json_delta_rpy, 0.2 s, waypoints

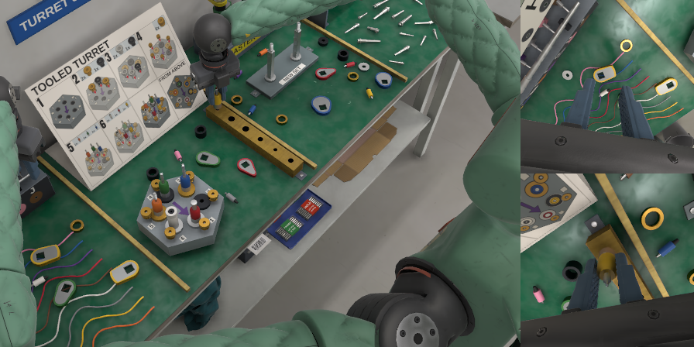R 803 20 74, 0 0 -100, -21 -98 0, 20. L 785 512 231, 0 0 -100, -82 -57 0, 29. Base. Camera -23 643 1198, 42 -40 -82, -67 -74 2

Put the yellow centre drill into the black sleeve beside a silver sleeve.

{"right": {"position": {"x": -1.2, "y": 0.0, "z": 20.5}, "rotation": {"roll": 0.0, "pitch": -0.1, "yaw": 0.0}, "grip": 0.00}, "left": {"position": {"x": 0.0, "y": 0.2, "z": -0.2}, "rotation": {"roll": 0.1, "pitch": -0.1, "yaw": -0.3}}, "base": {"forward": 0.0, "left": 0.1, "turn_left": 0.0}}
